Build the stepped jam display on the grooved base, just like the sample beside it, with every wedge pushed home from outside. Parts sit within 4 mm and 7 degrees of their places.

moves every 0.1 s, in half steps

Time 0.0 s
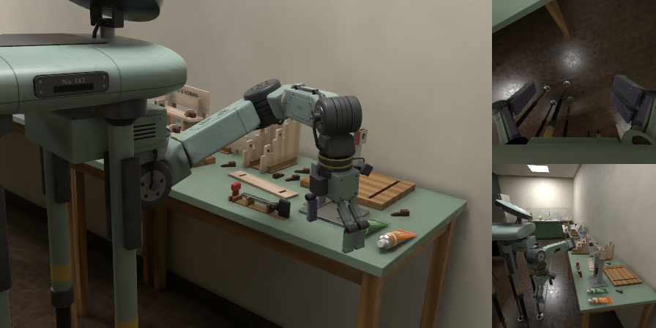C518 R545613496507599509549504413120e514565576

hold
E490507
E466522
E437541
E420552
E424550
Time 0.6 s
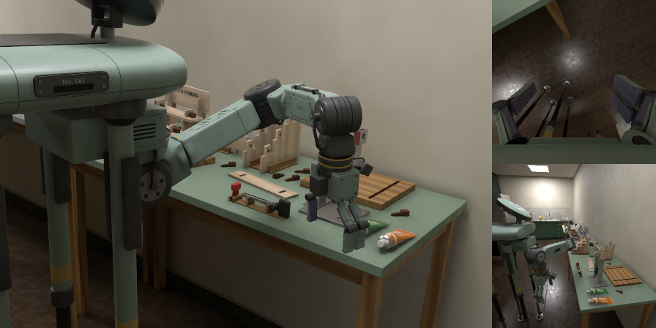C518 R545613496507599509549504413120e514565576

E448534
hold
hold
hold
hold
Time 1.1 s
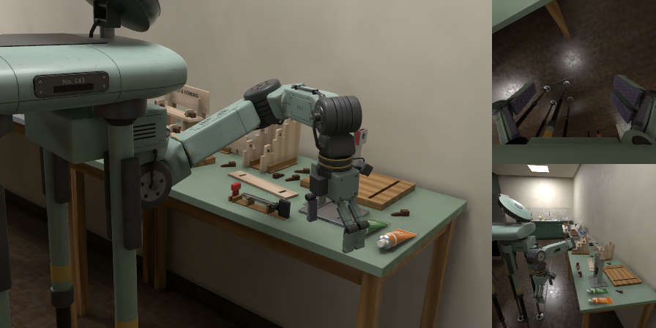C518 R545613496507599509549504413120e514565576

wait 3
R501500498
R504502495497498497500
R508502491494498495500
R512502486491496492500e496496502
R514502483489496491500e493492505
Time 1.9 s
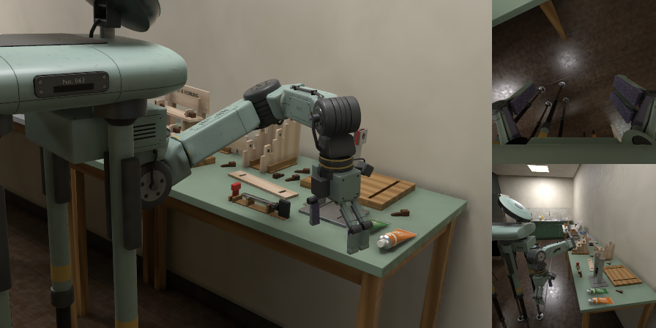C518 R547613494511599504551498414120e513565577

R518504479488494487500e492494506
R522502471484494484500e492494506
R524500468480494483500e491496508
R527496465476492482500e491496511
R529496459474492481500e490496512
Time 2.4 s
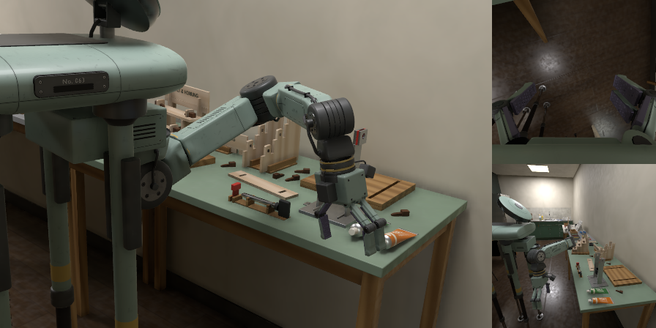C518 R553613486526596489554476419120e511564578

R530492455471494478500e488494511
R529486451468496479500e486496514
R525478448466498479500e484494516
R522474446464500477500e484494516
R518466442460502476500e483492517
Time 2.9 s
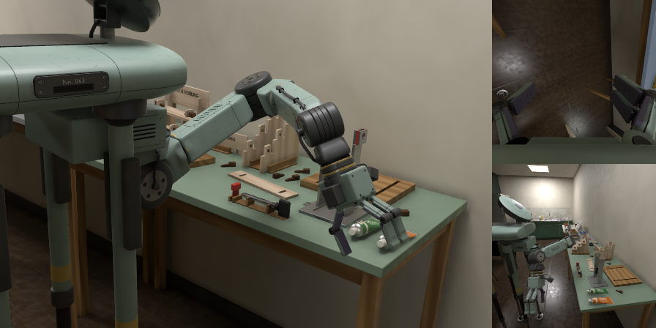C518 R560608472544582463548444433120e508562581

R508460438457506479500e482494519
R498454438456510481500e480492517
R488450437455512483500e480494517
R476444438453518484500e479494519
R464438441453524484500e477494518
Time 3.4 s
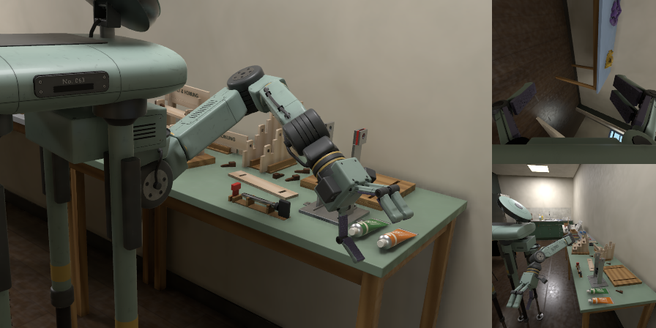C518 R558595456548553430531415457120e503559585

R453434447453528484500e478496520
R442428454455532483500e480500520
R439418464457536479500e482506521
R449418480465536473500e486514522
R470426495473530470500e492520519
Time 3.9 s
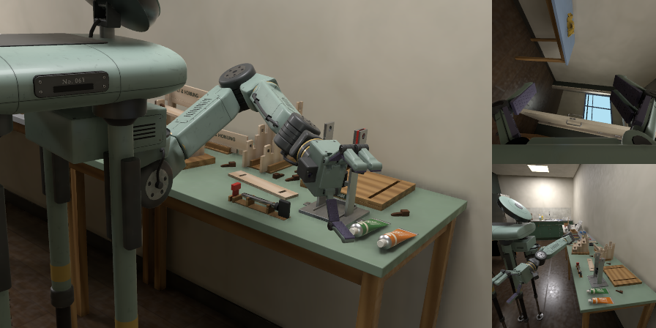C518 R544575447530516406504401485120e498559590

R486432507482524466500
R497444510489518467500
R499450510490516468500e508530512
R495458509493518471500e512532510
R486472507498520477500e513528506
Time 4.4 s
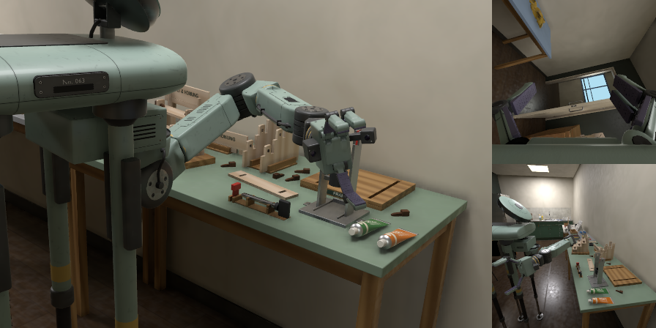C518 R542562449516501401475403495120e498565593

R477486502504522483500e514524502
R472500500510524485500e517522496
R470516498517524489500e519520493
R470530498524522494500e521518491
R473542501531518495500e520514488
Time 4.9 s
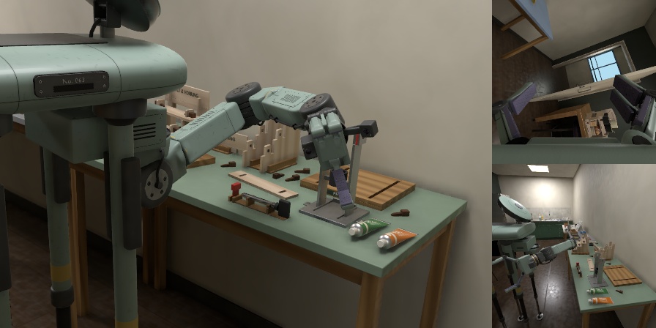C518 R534565449496515401464408488120e502570593

R476554506536516494500e517512489
R484560516541510492500e515510489
R491566523544506488500e515508489
R499566533547502485500e512502489
R506564542551498480500e509498489
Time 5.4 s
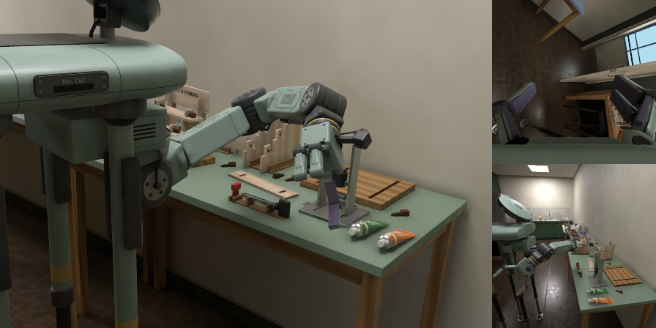C518 R532582455493552415453423457120e506573590

R517558551551494477500e508498491
R523550559550490474500e506496492
R530538564547486472500e502492494
R534526565544482472500e501492496
R537514565539480473500e501494496
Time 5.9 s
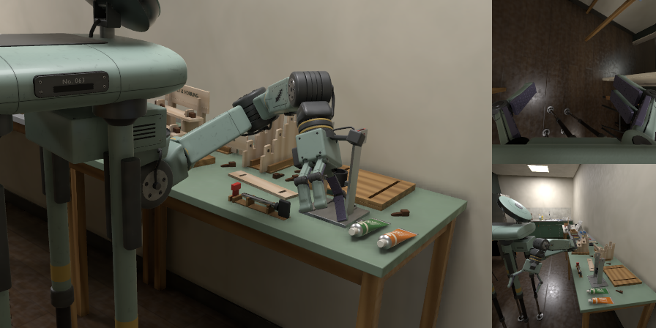C518 R539592471518581444447460425120e507573589

R538504564535480474500e501494496
R533494560529480478500e501492496
R530488557527478478500e501492496
R527486549521480478500e500494497
R525484545518482481500e500494497
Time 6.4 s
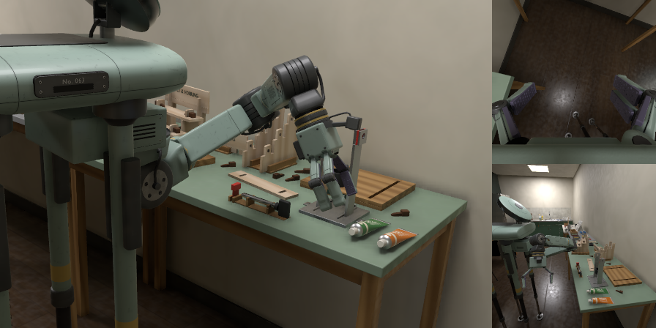C518 R548590486543585469458489410120e508572588

R520482538514484486500e500494497
R515484531510486488500e500496497
R512488526509488489500e500498500
R507490519506490492500e500496500
R504494511504494495500e501498498
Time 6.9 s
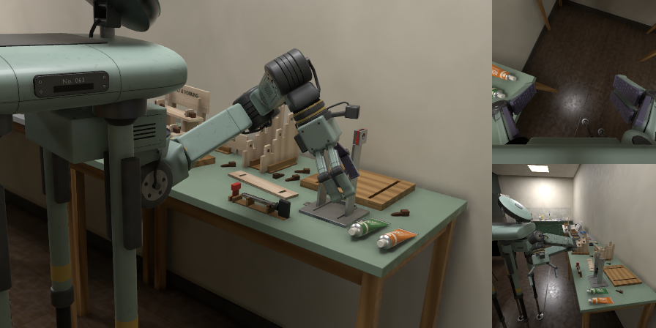C518 R551586493554582481467499405120e508571588

hold
hold
R507498535500492503500
R513498574499484504489
R507502600499480504500
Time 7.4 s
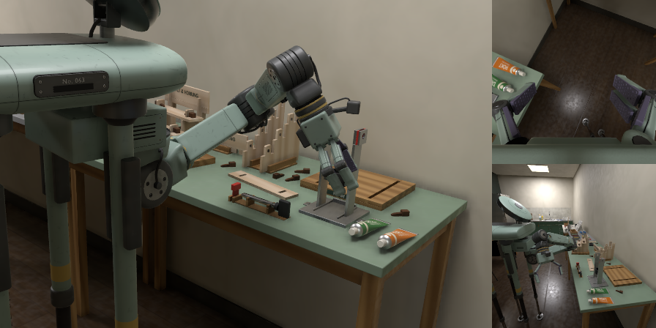C518 R553586504554583485475499403118e504572592

R496508607502478504480
R489510609503478503500e427508559
R485512611504478501483e410498560
R481512609504478501500
R479510608504478501488
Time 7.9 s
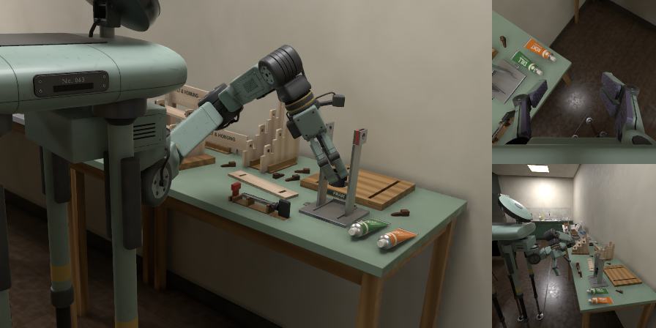C518 R549589532554584498494501400090e485575607

R478510610506478500500e400498541
R476510606507478501489e398490534
R473508606507478501500e411506527
R473508606506478502489e415512523
R472510607506478502500e415510517
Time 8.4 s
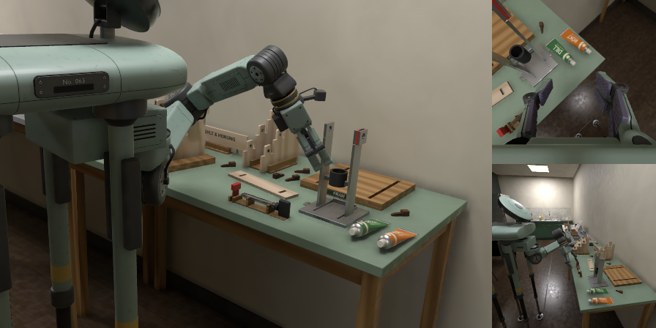C518 R543591561553584513514506401070e460577616

R470508610506478502489e413508513
R471506606506478502500e407494505
R469504605503478503489e410492498
R467502608503478503500
R467504608503480503488
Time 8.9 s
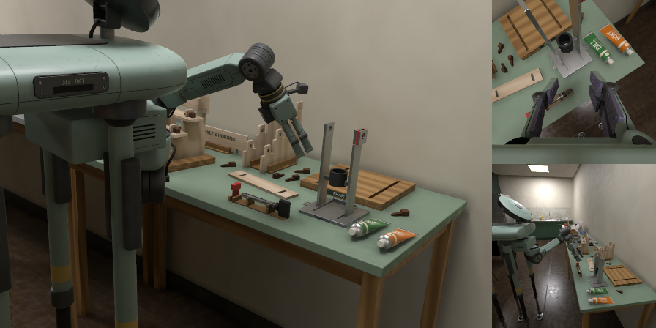C518 R534593589548584525533510406054e437579617

R466504605503480503500
R466502605502480501488
R465502607500478500500
R465502604498480499488
R463502605498480499500
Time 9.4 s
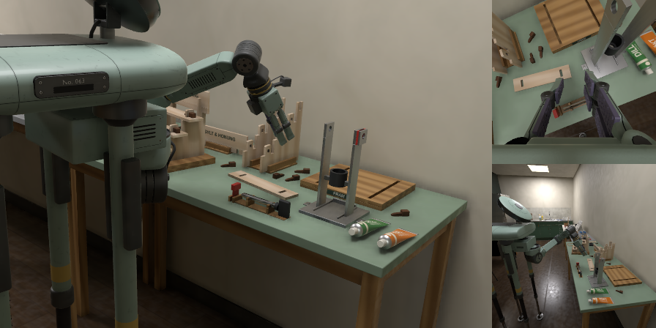C518 R526593614543585532547509412036e423584616

R464502601497480497500e470522495
R469502592497482497500e476524498
R474502577497486497500
R485502545500492497500
R494500516501496498500
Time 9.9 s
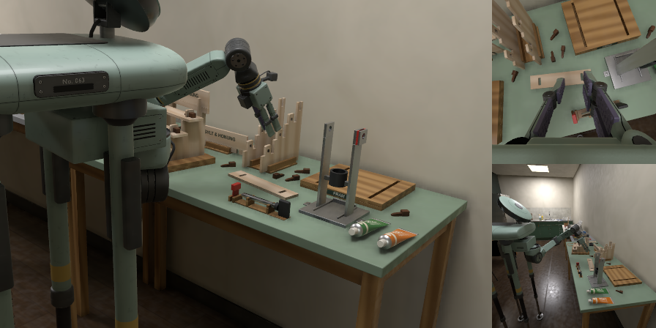C518 R519594636540585535559505420032e417589615

hold
hold
hold
hold
B503500501
B513500504
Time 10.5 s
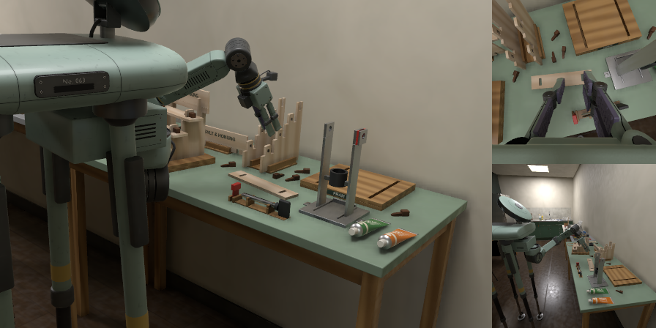C518 R519593636540584536560506420032e417589615

B526499509
B540499514
B552499518
B559499520
B564498521
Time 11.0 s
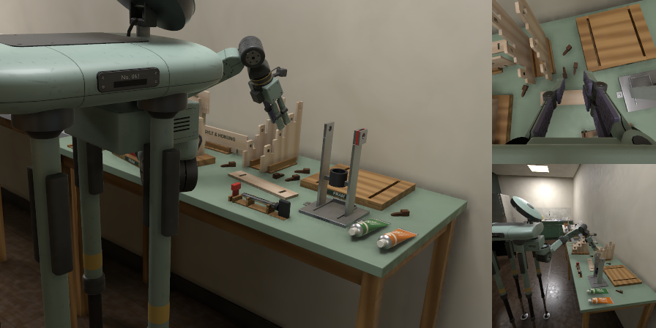C518 R528594660538584538564506424032e426589631

B564498522
B561499521
B554499519
B544499515
B532499511
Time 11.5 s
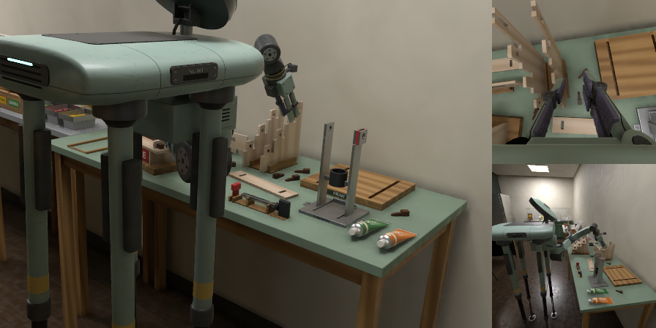C518 R537594687535585540569506428032e438589653

B520499507
hold
hold
hold
hold
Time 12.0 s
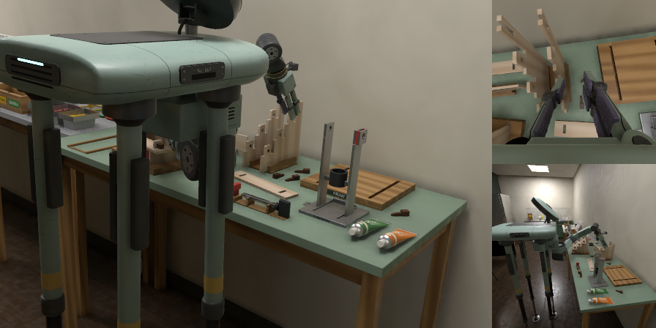C518 R538594690535584541570506429032e440589656

hold
hold
hold
R489502529497494497500
R478506560497488494500
R481516571496484493500
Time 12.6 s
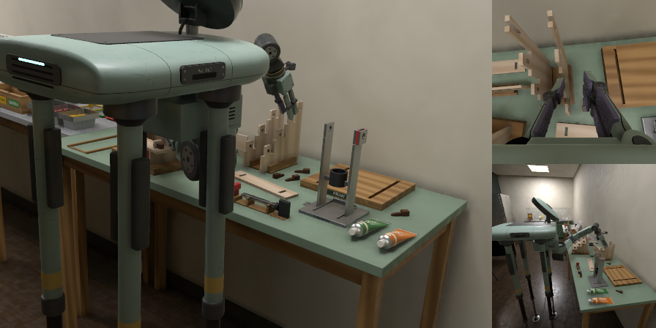C518 R536594696535584541573504432032e439590656

R491522562496486493500
R498518537497490494500
hold
R500500500
hold
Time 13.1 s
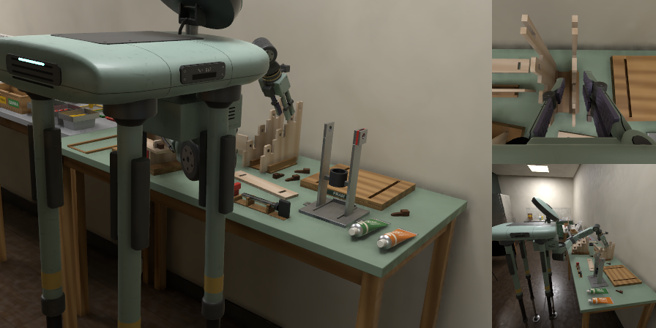C518 R535597705535584542578499437032e439593656

hold
R509522510
R519546524
R524560530
R524560530
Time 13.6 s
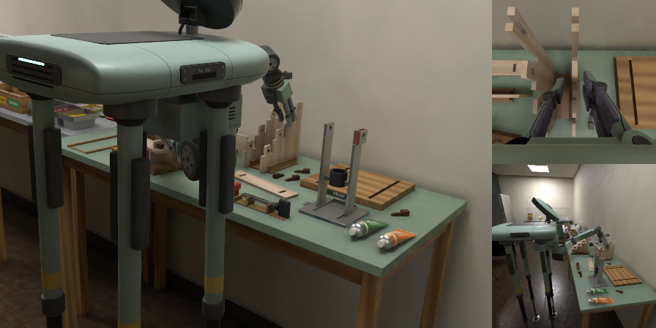C518 R538605709535584542578499437032e441596658

R521548524501500501500
R516538518
R513532515
R511528515
R505518509
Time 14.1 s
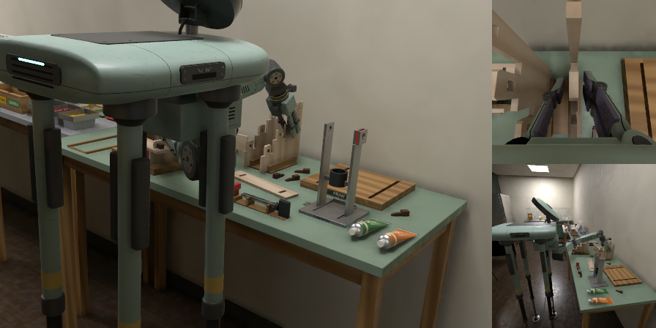C518 R542615713534584542578500437032e444601659

R503506503
hold
R500498500500500500468
hold
hold
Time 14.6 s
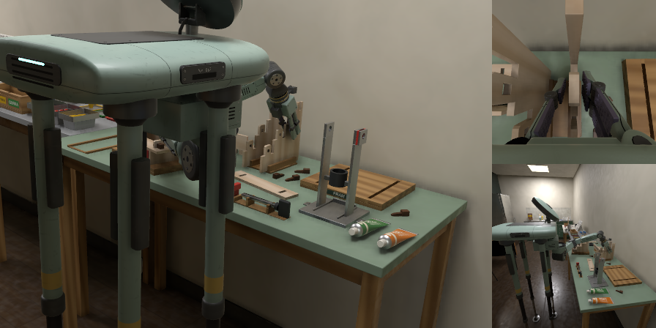C518 R543616714534584542578500437025e444601659

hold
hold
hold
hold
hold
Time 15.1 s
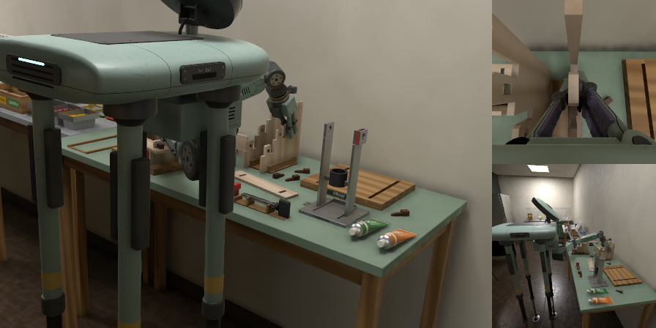C518 R543616714534584542578500437009e444601659

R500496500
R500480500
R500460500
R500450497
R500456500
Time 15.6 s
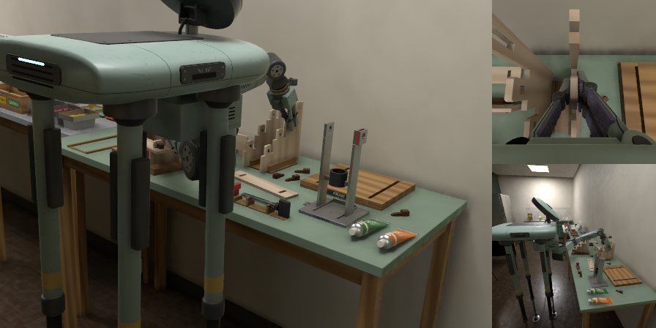C518 R543608714534584542578500437010e445597659

R500474500
hold
hold
R500498500500500500513
hold
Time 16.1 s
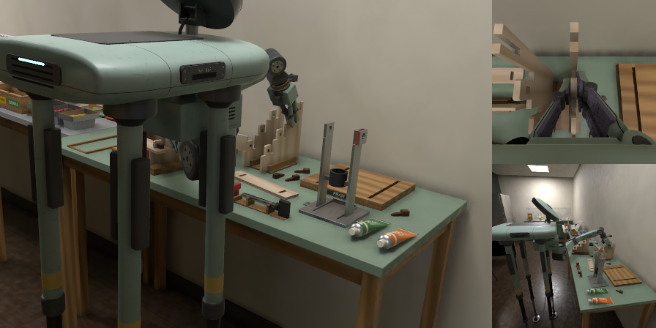C518 R543606714534584542578500437013e446595660

R500500500
hold
R500504500
R500520500
R501538501e494532500
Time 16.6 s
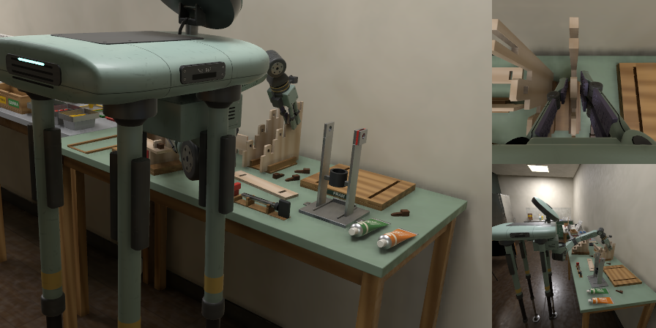C518 R543609714534584542578500437022e446596660

R501546501500502497500
R501544501
R499528501
R500510500
hold
R500500500500500500478
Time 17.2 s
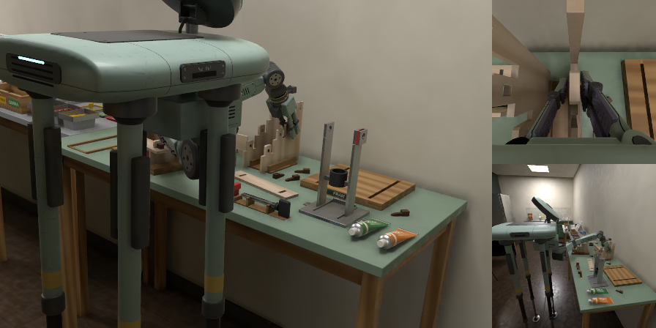C518 R543616714536583542577499436022e444603659

hold
hold
hold
hold
hold
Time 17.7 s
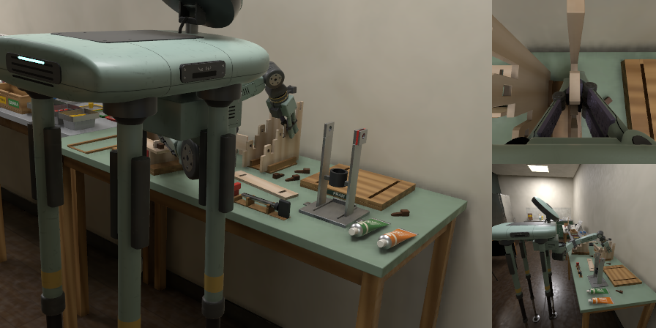C518 R543616714536583542577499436009e444603659

hold
hold
hold
hold
R500480500
R500460500
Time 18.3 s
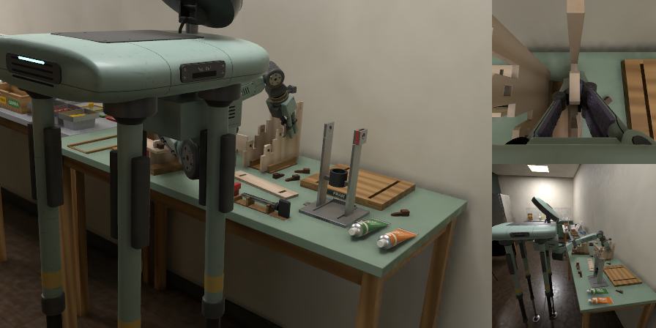C518 R543615715536583542577499436009e444602659

R500450500
R500452500
R500470500
hold
hold
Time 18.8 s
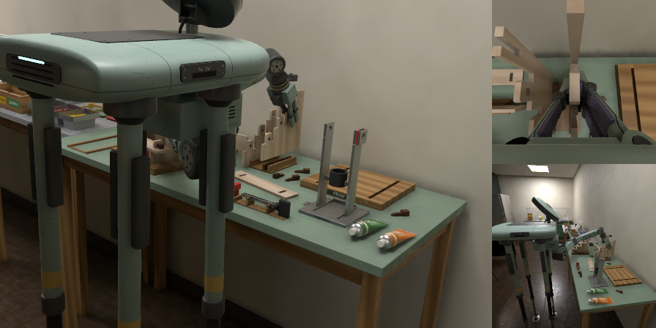C518 R543606715536583542577499436009e446596660

hold
R529492479503498503500
R562484458506498503500
R587484444507498505500
R589490441504500502500
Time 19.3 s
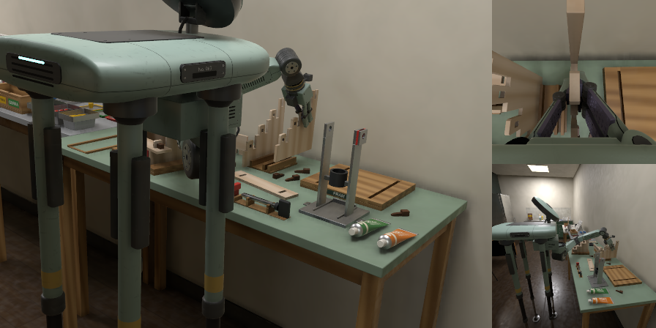C518 R554604707533583545578503437009e453592662

R590494438
R590496435500502497500
R593498435502502496500
R591500437499502496500e576494507
R590500435
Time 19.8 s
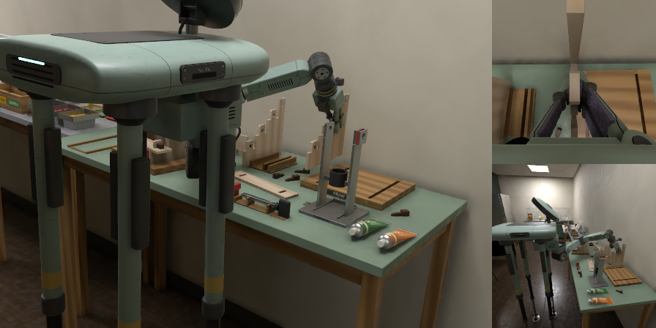C518 R580604689536582545577501436009e472587665

R590502432497502497500
R587502435497502497500
R587504435
R590506432497502500500
R589510431499500501500
